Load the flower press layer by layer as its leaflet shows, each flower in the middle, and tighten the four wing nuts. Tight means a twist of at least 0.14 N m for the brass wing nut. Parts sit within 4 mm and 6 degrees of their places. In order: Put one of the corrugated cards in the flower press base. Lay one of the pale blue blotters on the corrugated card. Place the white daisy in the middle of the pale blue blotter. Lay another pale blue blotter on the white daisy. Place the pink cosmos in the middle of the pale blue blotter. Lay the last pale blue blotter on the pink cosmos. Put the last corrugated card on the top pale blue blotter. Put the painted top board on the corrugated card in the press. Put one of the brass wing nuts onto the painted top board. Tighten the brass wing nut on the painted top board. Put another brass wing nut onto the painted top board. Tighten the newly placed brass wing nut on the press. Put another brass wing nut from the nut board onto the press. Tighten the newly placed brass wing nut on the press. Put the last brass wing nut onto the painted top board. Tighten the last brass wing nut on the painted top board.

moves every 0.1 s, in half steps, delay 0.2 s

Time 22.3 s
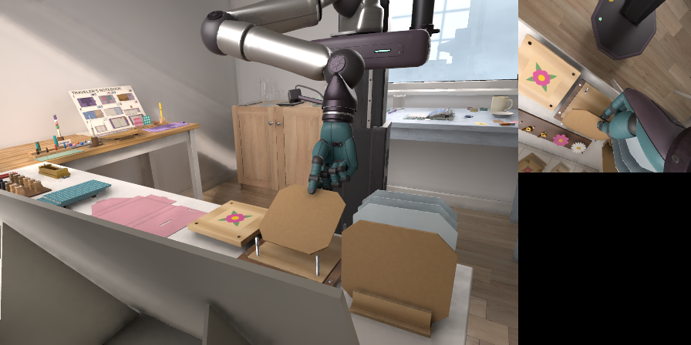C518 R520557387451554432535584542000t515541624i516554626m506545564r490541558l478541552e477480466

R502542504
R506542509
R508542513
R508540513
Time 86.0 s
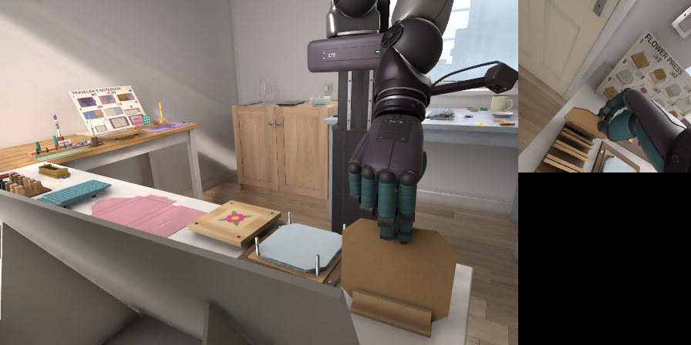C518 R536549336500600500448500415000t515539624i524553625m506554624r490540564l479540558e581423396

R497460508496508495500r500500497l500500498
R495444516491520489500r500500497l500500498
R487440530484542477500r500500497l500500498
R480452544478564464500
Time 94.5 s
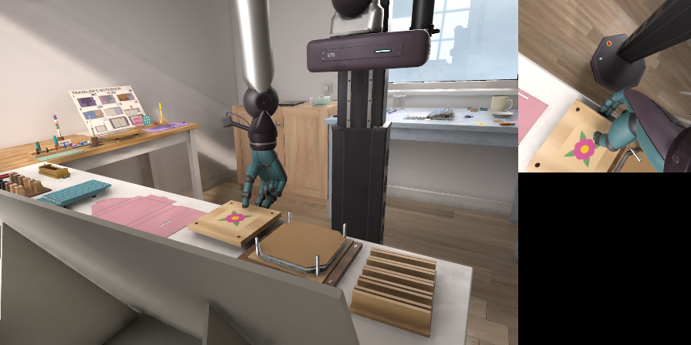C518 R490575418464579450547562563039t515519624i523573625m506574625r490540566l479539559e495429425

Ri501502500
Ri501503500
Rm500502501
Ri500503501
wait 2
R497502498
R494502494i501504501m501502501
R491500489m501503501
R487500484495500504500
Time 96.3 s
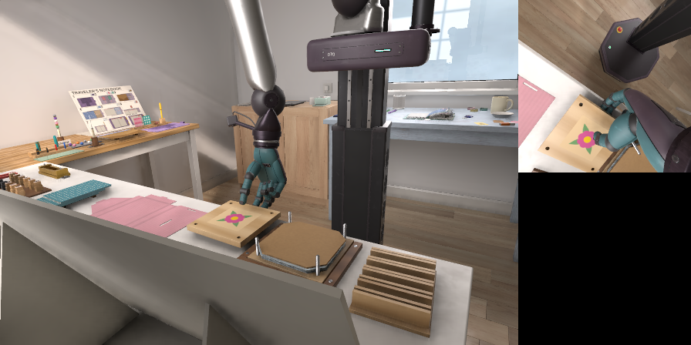C518 R488573416456565438539576552043t515519624i524577626m507578625r490540566l479539559e484433442

R498500496461500527500t501502499i499501499m500496500r500501499l500501499e463588600
R498502496462500528500t501505498i499500498m500493499r500500497l501500497
R497502493466502523500t501510498i500495499m500492499l501500497
R495502489472502520500r500500497l501500497
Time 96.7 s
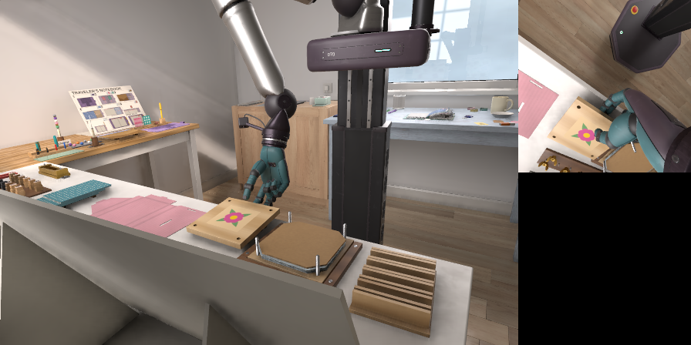C518 R489571418448547429528588538036t515524624i523573625m506579625r490540566l479539559e477444460

R490500486478502515500t500506499i500495500m499492500r500500497l500500498
Rt500505499i499495500m499492500r500500497l500500498
R486498481490500508500m499492500r500500497l500501498
Rt500504499i500496499m500493500r500500497l500501498
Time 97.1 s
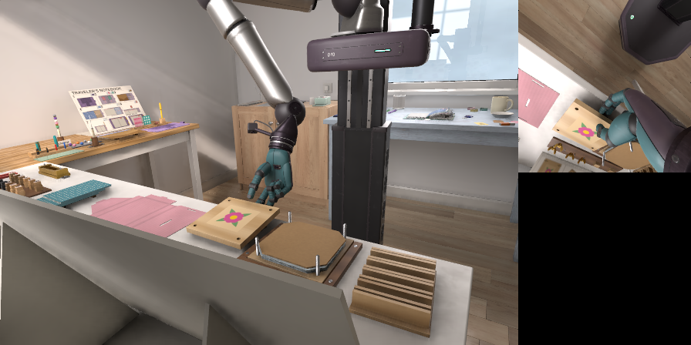C518 R491571419444532423520595525021t516535622i523568625m507575623r490540561l479539555e475454470

Rt500504499i500496499m500495500r500501497l500501498
R503498502i500496499l500501498
Rt500503500i500496500m500497500
Rt500504500r499501499l500501499
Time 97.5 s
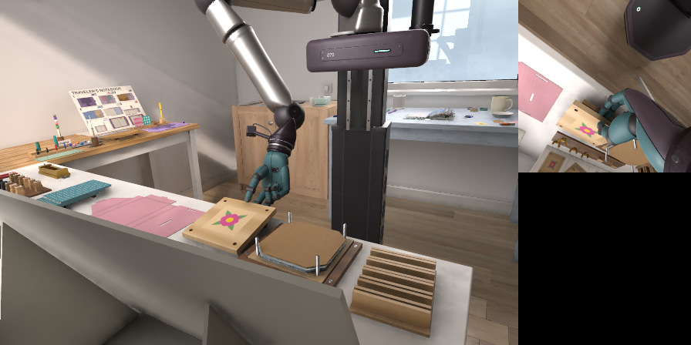C518 R489571416444528422517596522010t516539621i523564624m506565623r491540558l479540552e474456470

R503498502t500505499i500496499m500497499
Rt501506498i499494498m500496499r499501499
R503500502t500504499i499495499m500497500r500502499
R503500502t500503499i500496499m500499500
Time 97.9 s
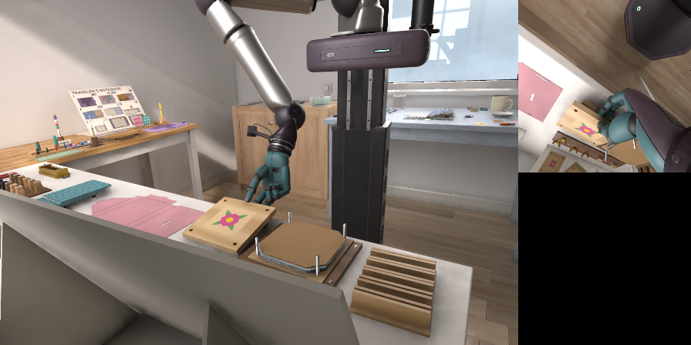C518 R489571416443528422517596522009t516539622i523563625m506564624r490541557l478541551e474456471

Ri500497500
Rt500501500i500498500
Rt500499501m500501501r500500501l500500501
Ri500499499
R501498498504500498500t500501500i500500499m500499500r500500499l500500499
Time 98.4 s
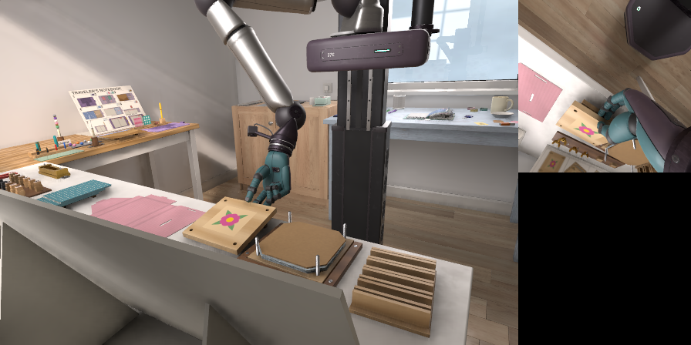C518 R489571417443528422517596522009t516539622i524562625m506563624r490543556l478542551e474456471

R499496497508500496500t500499499i500503500m500502499r500500499l500500499
R498496496512498493500t500497499i500505500m500504499
R498496496513498492500t500492500i500506500m500506500r500499502l501499502
R496496495513498492500t500490501i500506500m500505501r500498506l501499503
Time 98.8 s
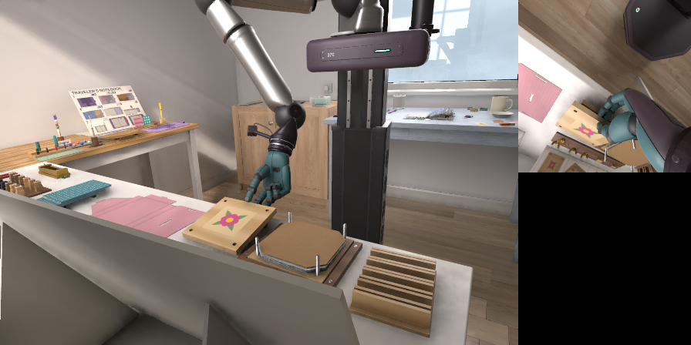C518 R489571417444530423518596524010t516538623i524563625m506564624r490543556l478542551e475455470

R494496494509500494500t499492502i500503501r500499505l501497504
R494496491t499494502m500502501r500499503l500499505
R495498489t500497501r500500502
R493498488t500498500i500499500r500500502l501499503
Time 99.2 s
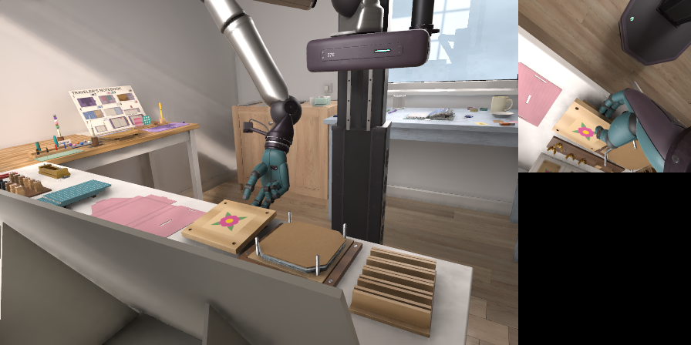C518 R488571416446537425522593530027t515528623i524571625m506570625r490541560l479540554e475449465

R494500491496500502500t500505500i500494500m500495500r500499505l501500503
R498500496492500504500r500499504
R500502500491500506500i500494500m500495500
R502502504490500508500i500498500m500499500
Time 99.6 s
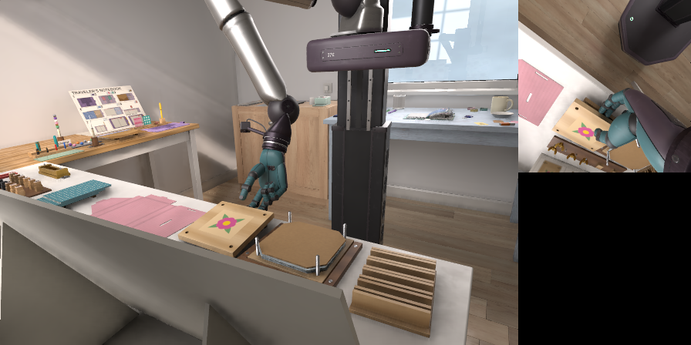C518 R487571414446538425522593530029t515526624i524569626m506570625r490541564l479539558e476448464

R502502504490500508500t500506498i499496499m500497499r500500499l500500499
R504502505490500508500t500501500i500499500m500498500r499500500l500499500
R503500502492500504500t500499500
hold
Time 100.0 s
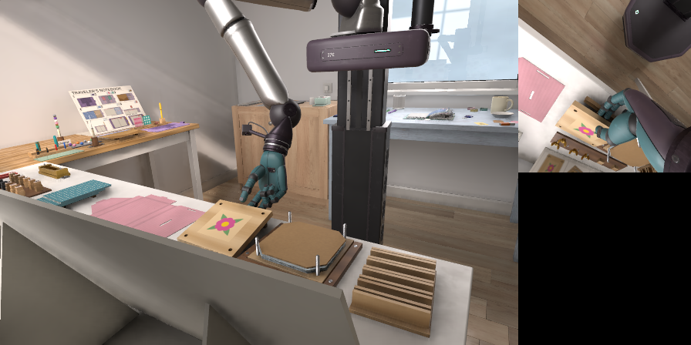C518 R487571414445532423519595526018t515531624i524564626m506565625r490540566l479539559e475453467

hold
Rr501500500l500501500
hold
hold
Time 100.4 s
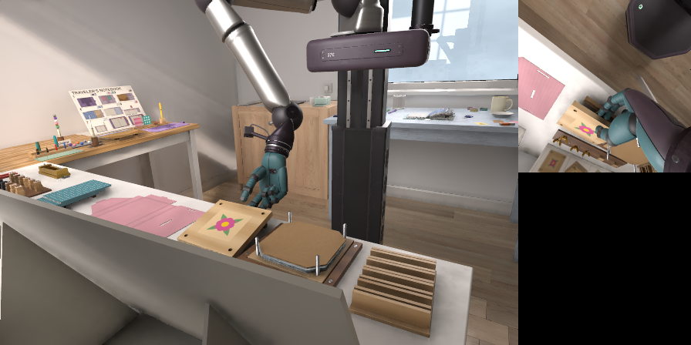C518 R487571414444528422517596522018t515530624i524564626m506564625r490540566l478539560e475455469

hold
hold
R500500500
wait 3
Rt500504500i500493499m500495500
hold
R502498501499500502500t500504500i500494500m500495500
Rt500504500i500501500m500495500
Rt500504500m500495500
